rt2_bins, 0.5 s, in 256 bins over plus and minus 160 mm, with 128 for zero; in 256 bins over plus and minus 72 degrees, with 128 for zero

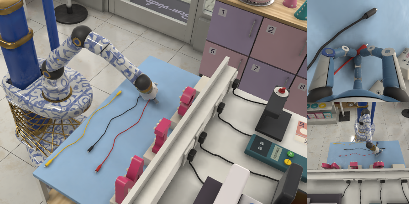R 544 187 6, -4 55 -84, 84 47 27, 8, tips 0 -12 133, 12 7 132, -8 5 133. Base. Camera 1065 -895 1225, -30 62 -72, 86 50 8

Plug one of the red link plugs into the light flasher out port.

0 128 128 155 128 128 128 255 128 130 126 122 125 125 132 126 124 128 128 128
